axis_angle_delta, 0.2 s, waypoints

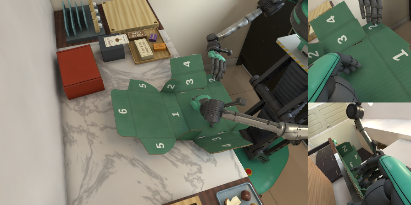R 304 -154 5, 50 64 -59, -6 70 71, 57, tips 15 11 124, 20 83 126, 4 83 125, -12 83 122, -27 86 109. L 433 26 17, -19 -3 -98, 7 100 -4, 91, tips 17 8 124, 21 -98 126, 5 -98 124, -12 -99 122, -28 -98 106. Base. Camera 795 482 779, -18 -59 -79, -96 29 0

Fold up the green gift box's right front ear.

right position: 0.5 0.8 2.4; rotation: -0.79 0.24 0.56 1.8; gripper: 5.2; thumb: 0.0 0.5 0.0; index: 0.0 -0.2 0.0; middle: 0.0 -0.1 0.0; ring: 0.0 0.0 0.0; little: 0.0 -0.2 0.0
left position: -0.2 0.4 -1.4; rotation: -0.45 0.89 -0.01 0.9; gripper: 7.6; thumb: -0.2 -0.5 0.1; index: 0.0 0.1 0.0; middle: -0.1 0.0 0.1; ring: 0.0 0.1 0.0; little: 0.0 -0.1 0.0
base: 0.0 0.0 0.0
